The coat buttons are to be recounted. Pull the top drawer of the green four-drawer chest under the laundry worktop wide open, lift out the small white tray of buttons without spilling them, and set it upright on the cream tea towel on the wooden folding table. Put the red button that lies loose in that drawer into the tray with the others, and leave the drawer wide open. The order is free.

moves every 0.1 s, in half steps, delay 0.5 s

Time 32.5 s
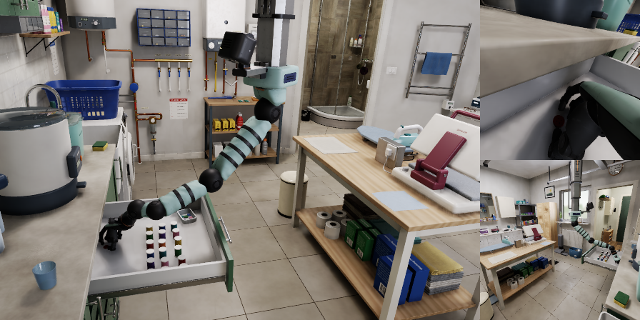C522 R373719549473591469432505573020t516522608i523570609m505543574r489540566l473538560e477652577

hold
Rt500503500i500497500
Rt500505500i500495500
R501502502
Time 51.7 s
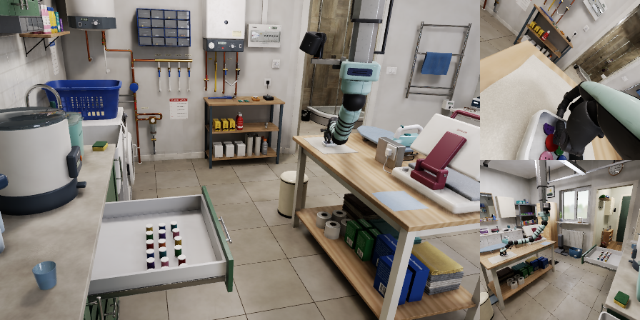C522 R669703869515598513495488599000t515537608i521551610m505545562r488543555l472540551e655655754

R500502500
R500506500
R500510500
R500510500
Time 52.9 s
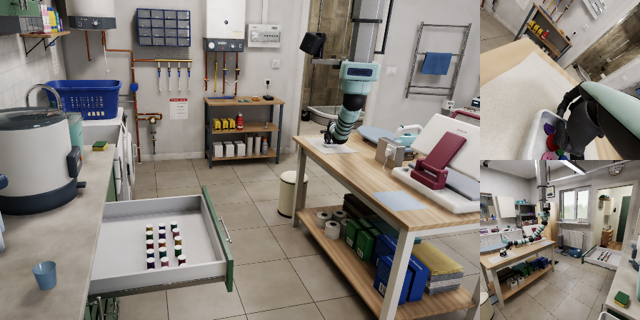C522 R670705870516598513496488599000t515537608i521550609m505545562r488543555l472540551e655655754

R499500498t503510495i499488491
R499498498t502505498i500494496
Rt500499500i500500501
R500496500i500501500
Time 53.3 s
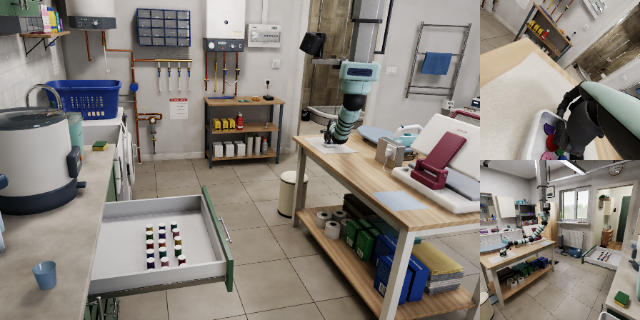C522 R670705870516598512496488599000t515537608i521550610m505545562r488543555l472540551e655655754

Rt500499500
R500494500t500499499i500501499
R500482500t500498500i500502500
R502468499t500494501i501507500m500500502r500499502l500499501
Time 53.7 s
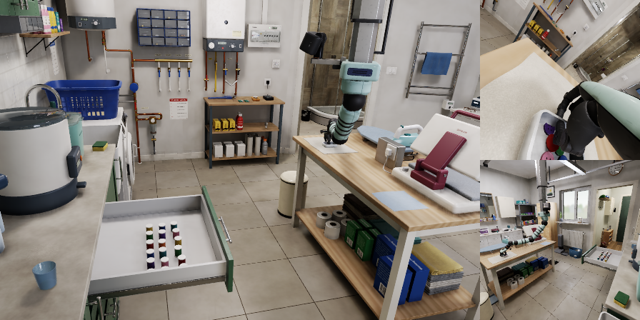C522 R669704869516598512496488599000t515537608i521550610m505545562r488543555l472540551e655655754

R500456493503500501500t500491501i501511500m500499506r500499505l500499504
R498448482507502503500t500490501i501513500m500499509r500499505
R496446459513506505500t501489499i501512500m500499507r500499505l500499505
R494446437518510509500t501492499i501511500m500500506r500499505l500499504
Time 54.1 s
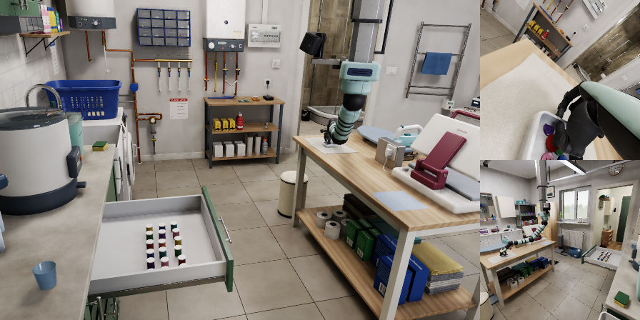C522 R669703869516598512496488599000t515535608i521552610m505545562r488543555l472540551e655655754

R493446422522510512500t500489502i501511500r500499505l500499504
R492444423526510509500t500491504i501509501
R492454435522510507500t500494502m500500501r500499502
R492468452516506506500t500499499
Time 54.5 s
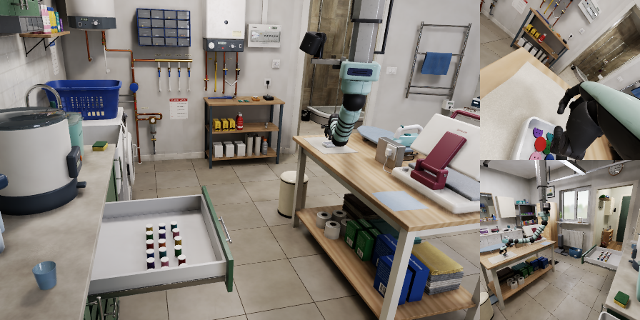C522 R669693867514598516497484599013t515525609i522564610m505544569r488542560l473539555e655657751

R498480475t500501498
R502492492503502501500
hold
R498502501
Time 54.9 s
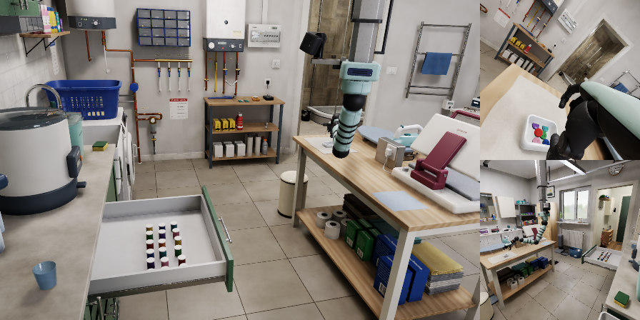C522 R667681851510594532507467594032t515514611i524577610m505544574r489541565l473538559e653669734

hold
hold
hold
hold
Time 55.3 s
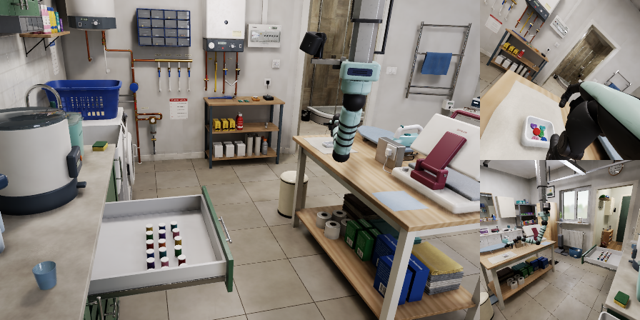C522 R667677847509592537510462592032t515514610i524578611m505543574r489540566l473538559e652673727

hold
hold
hold
hold
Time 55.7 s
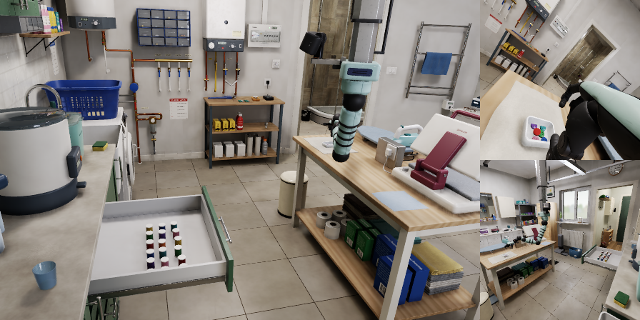C522 R667677847509592537510462592032t515514610i524578611m505543574r489540566l473538559e652673727

hold
hold
hold
hold
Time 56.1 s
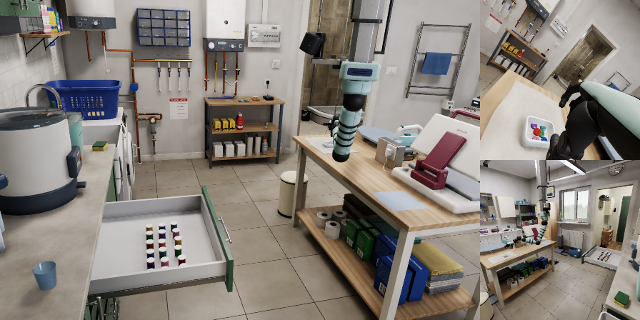C522 R667677847509592537510462592032t515514610i524578611m505543574r489540566l473538559e652673727

hold
hold
hold
hold
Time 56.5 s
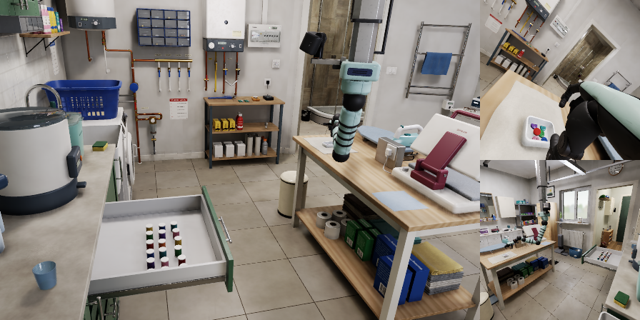C522 R667677847509592537510462592032t515514610i524578611m505543574r489540566l473538559e652673727

hold
hold
hold
hold
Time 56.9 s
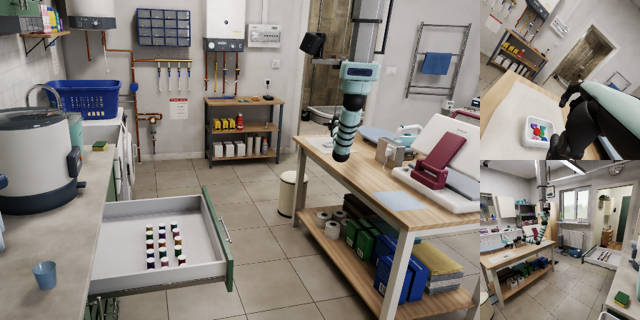C522 R667677847509592537510462592032t515514610i524578611m505543574r489540566l473538559e652673727

done
